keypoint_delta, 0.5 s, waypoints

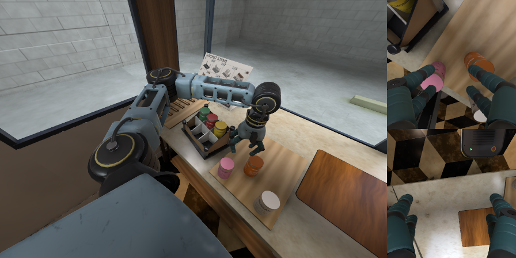R 426 228 -184, 0 100 0, -57 0 82, 112, tips 19 -66 131, 19 66 131, -19 66 131, -19 -66 131. L 190 405 301, -1 100 1, 98 1 -19, 49, tips 19 33 131, 19 -33 131, -19 -33 131, -19 32 130. Base. Head 55 45. Camera 561, 0 71 71, 100 0 0

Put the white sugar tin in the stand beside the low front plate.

R500500499501501501501500501 L556522348472501460531501537t500500500i500500500m500500500r500501501 B500500500
